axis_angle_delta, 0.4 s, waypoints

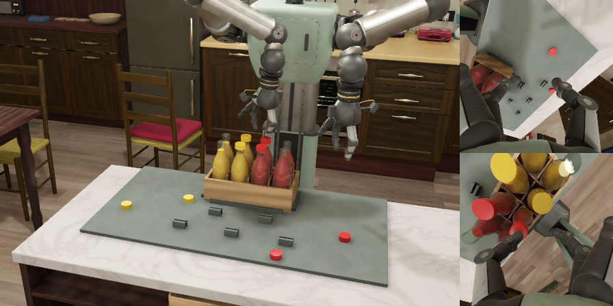R 359 -41 231, 2 -11 -99, -73 -68 7, 48, tips 0 -32 143, 23 102 129, 0 34 146, -23 102 129. L 540 224 268, 0 0 -100, 88 47 0, 52, tips 0 36 145, 23 -102 129, 0 -34 147, -23 -102 129. Base. Camera 1870 228 824, -89 -22 -41, -25 97 1

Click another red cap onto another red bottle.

right position: -0.2 -0.5 0.2; rotation: -0.72 0.69 0.04 3.2; gripper: 6.0; thumb: 0.0 -1.2 0.5; index: 0.0 0.0 0.0; middle: 0.0 0.1 0.0; ring: 0.0 0.0 0.0
left position: 0.1 -0.1 0.0; rotation: 0.91 0.42 -0.02 0.1; gripper: 5.3; thumb: 0.0 0.0 0.1; index: 0.0 0.0 0.1; middle: 0.0 0.0 0.0; ring: 0.0 0.0 0.0
base: 0.0 0.0 0.0
